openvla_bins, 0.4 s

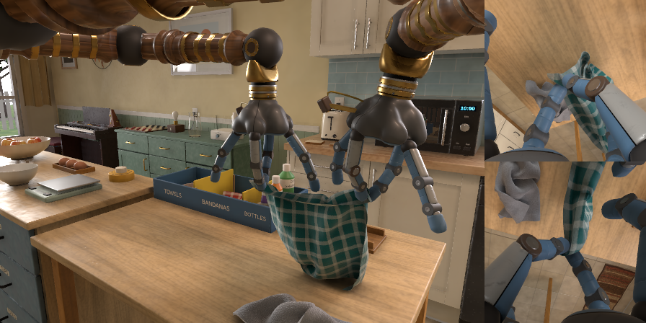R 227 58 647, -16 93 32, 90 0 44, 0, tips 0 -6 176, 75 0 179, -1 13 178, -146 0 158. L 46 43 785, 1 97 22, 33 -21 92, 0, tips 0 8 180, 115 0 177, 0 -11 180, -116 0 177. Base. Camera 437, 0 -97 -23

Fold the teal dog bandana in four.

118 108 137 124 107 112 0 128 128 128 128 128 128 128 128 128 128 128 128 116 104 138 128 134 130 1 128 128 128 128 128 128 128 128 128 128 128 128 128 128 128
